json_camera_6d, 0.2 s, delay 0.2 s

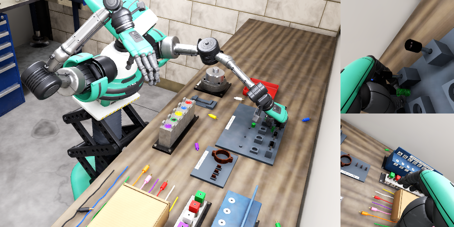R -88 -126 1052, -7 82 57, 78 40 -48, 96, tips 15 -12 123, 21 106 124, 4 106 125, -13 107 122, -28 104 102. L 434 58 1419, 5 53 85, -96 -22 19, 1, tips 15 -36 124, 16 -60 125, 6 -44 71, -10 -41 63, -21 -39 57. Base. Camera 1744, 7 -82 -57
{"right": {"position": [-0.088, -0.126, 1.052], "rotation": [0.619, -0.415, 0.667, 0.782, 0.402, -0.476], "gripper": 0.096, "thumb": [0.015, -0.012, 0.123], "index": [0.021, 0.106, 0.124], "middle": [0.004, 0.106, 0.125], "ring": [-0.013, 0.107, 0.122], "little": [-0.028, 0.104, 0.102]}, "left": {"position": [0.434, 0.058, 1.419], "rotation": [-0.283, 0.822, -0.494, -0.958, -0.217, 0.187], "gripper": 0.001, "thumb": [0.015, -0.036, 0.124], "index": [0.016, -0.060, 0.125], "middle": [0.006, -0.044, 0.071], "ring": [-0.010, -0.041, 0.063], "little": [-0.021, -0.039, 0.057]}, "base": [0.000, 0.000, 0.000]}

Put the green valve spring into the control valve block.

{"right": {"position": [-0.088, -0.127, 1.052], "rotation": [0.619, -0.415, 0.667, 0.782, 0.401, -0.476], "gripper": 0.096, "thumb": [0.015, -0.012, 0.123], "index": [0.021, 0.106, 0.124], "middle": [0.004, 0.106, 0.125], "ring": [-0.013, 0.107, 0.122], "little": [-0.028, 0.104, 0.102]}, "left": {"position": [0.420, 0.022, 1.390], "rotation": [-0.331, 0.811, -0.483, -0.941, -0.247, 0.230], "gripper": 0.000, "thumb": [0.016, -0.047, 0.120], "index": [0.018, -0.049, 0.121], "middle": [0.006, -0.044, 0.066], "ring": [-0.010, -0.041, 0.060], "little": [-0.021, -0.040, 0.053]}, "base": [0.000, 0.000, 0.000]}
